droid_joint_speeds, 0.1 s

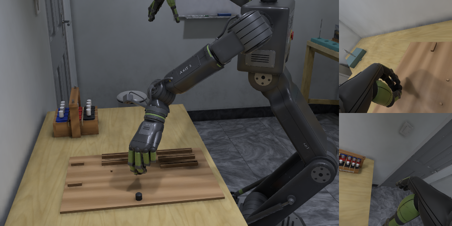R joints 116 10 -80 100 -100 100 -92, 423 51 386, 0 0 -100, 100 0 0, 96, tips 15 -12 123, 21 106 124, 4 106 125, -13 107 122, -28 104 102. L joints 43 106 -80 103 49 -57 111, 248 671 64, 0 0 -100, -6 -100 0, 4, tips 16 -36 123, 23 -62 124, 5 -47 122, -9 -40 60, -21 -39 54. Torso joints 428. Base. Camera -165 1526 611, 33 -87 -37, -93 -36 0

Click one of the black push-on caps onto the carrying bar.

[0.00, 0.00, 0.00, 0.00, 0.00, 0.00, 0.00, 0.00, 0.000, 0.000, 0.000, 0.000, 0.000, 0.000, 0.000, 0.000, 0.000, 0.000, 0.000, 0.000, 0.000, 0.000, 0.000, 0.14, -0.37, 0.48, 0.09, 0.04, -0.62, -0.25, 1.00, 0.000, 0.000, 0.000, 0.000, 0.024, 0.000, 0.001, -0.018, 0.021, 0.000, 0.000, 0.000, 0.000, 0.000, 0.000, 0.000, 0.000, 0.000, 0.00]
